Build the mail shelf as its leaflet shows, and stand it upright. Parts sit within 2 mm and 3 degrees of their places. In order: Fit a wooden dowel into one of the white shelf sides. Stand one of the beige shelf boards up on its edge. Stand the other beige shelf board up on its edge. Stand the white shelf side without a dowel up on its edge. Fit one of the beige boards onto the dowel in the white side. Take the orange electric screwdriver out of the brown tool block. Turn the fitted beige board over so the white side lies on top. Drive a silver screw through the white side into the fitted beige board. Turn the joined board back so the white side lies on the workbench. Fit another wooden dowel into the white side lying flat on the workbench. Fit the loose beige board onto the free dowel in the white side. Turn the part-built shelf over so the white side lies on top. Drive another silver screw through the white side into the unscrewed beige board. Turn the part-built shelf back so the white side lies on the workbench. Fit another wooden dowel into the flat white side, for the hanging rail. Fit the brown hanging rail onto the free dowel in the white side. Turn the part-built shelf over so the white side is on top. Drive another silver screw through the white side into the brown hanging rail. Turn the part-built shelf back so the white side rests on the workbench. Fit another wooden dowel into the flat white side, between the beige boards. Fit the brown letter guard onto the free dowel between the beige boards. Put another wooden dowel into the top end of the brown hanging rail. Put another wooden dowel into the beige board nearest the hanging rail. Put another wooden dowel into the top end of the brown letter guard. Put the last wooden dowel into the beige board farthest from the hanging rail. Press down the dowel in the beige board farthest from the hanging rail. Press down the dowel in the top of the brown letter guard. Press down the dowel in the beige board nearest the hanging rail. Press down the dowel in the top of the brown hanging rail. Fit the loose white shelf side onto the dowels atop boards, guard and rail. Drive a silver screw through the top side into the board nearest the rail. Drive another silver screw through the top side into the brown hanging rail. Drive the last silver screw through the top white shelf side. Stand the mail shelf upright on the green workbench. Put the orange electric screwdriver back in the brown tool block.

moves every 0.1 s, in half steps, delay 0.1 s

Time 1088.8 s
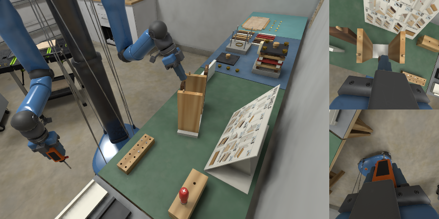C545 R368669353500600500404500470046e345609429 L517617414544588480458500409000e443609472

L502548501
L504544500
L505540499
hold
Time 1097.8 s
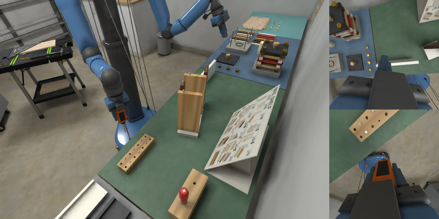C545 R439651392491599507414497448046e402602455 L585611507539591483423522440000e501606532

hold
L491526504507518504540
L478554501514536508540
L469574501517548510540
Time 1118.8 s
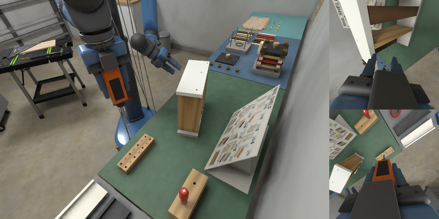C545 R465573340501600499413500451046e427537408 L510624442576565499442568544044e475607519

L503546490541528461500
L507548488542528460500
L512548488544528461500
L512548488543528462500
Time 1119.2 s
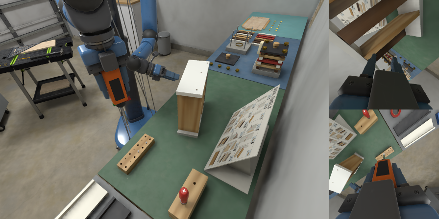C545 R465574340501600499413500451046e427537408 L510634439592539499475560576044e473607519

L513550489545528463500
L514552487545528463500
L515552486545528466500
L514552487545526471500
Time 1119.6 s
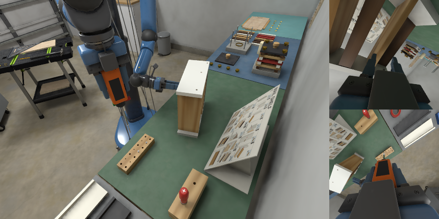C545 R465573340501600499413500451046e427537408 L513644437598516489504537593044e472606516

L510542492536522477500
L505528496526516483500
L503516499514508492500
hold
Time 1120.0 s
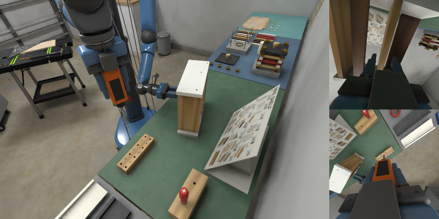C545 R465574340501600499413500451046e427537408 L516654434596501474526504596044e472605512

hold
hold
L527498493
L557498485
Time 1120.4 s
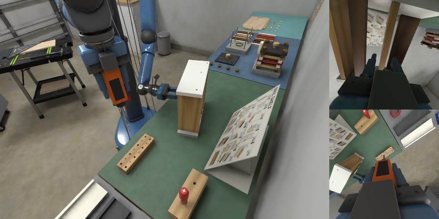C545 R465574340501600499413500451046e427537408 L516655434596500471529500596044e472605512

L574498481
L575500479
L558500483
L539498488
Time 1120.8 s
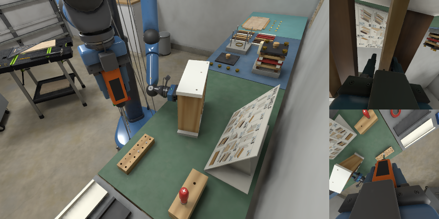C545 R465574340501600499413500451046e427537408 L532655429596500472528500596044e476604508

L518498497
hold
hold
L499500502500500500460
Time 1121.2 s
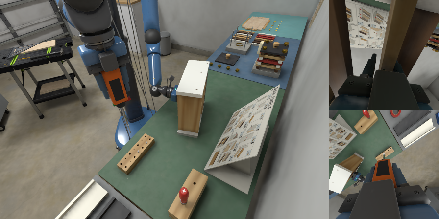C545 R465574340501600499413500451046e427537408 L536655428596500471529500596044e478603506

L500500500500500500460
L500498500500500500460
hold
L499500502500500500470
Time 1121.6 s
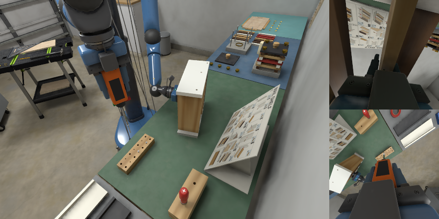C545 R465574340501600499413500451046e427537408 L536655428596500472528500596023e478603506

hold
hold
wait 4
R526496520502494501500
R556496539503488502500
